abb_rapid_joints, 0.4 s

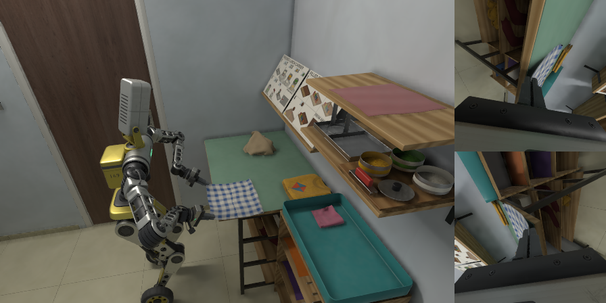R joints 62 72 -118 135 -32 -57 23, 382 -219 809, 85 20 -48, -50 1 -87, 2. L joints 51 42 -104 130 -21 -73 11, 385 60 809, 82 -31 -48, 50 0 87, 2. Torso joints 364. Base. Camera 338 -1209 1826, 12 84 -53, 98 -17 -5
T_ROB_R: MoveAbsJ [62.1,72.0,-117.8,135.0,-31.7,-56.7,23.0], vmax, fine, tool0;
T_ROB_R: g_MoveTo 1.9;
T_ROB_L: MoveAbsJ [51.5,42.1,-104.2,130.2,-21.3,-72.6,11.2], vmax, fine, tool0;
T_ROB_L: g_MoveTo 2.3;
Set_torso [364.1];
Set_base [0.0,0.0,0.0];

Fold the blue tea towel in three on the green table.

T_ROB_R: MoveAbsJ [72.3,77.4,-116.0,142.5,-3.3,-52.6,7.8], vmax, fine, tool0;
T_ROB_R: g_MoveTo 0.0;
T_ROB_L: MoveAbsJ [57.6,43.5,-99.4,137.1,0.7,-74.7,7.1], vmax, fine, tool0;
T_ROB_L: g_MoveTo 4.2;
Set_base [0.2,0.0,0.0];
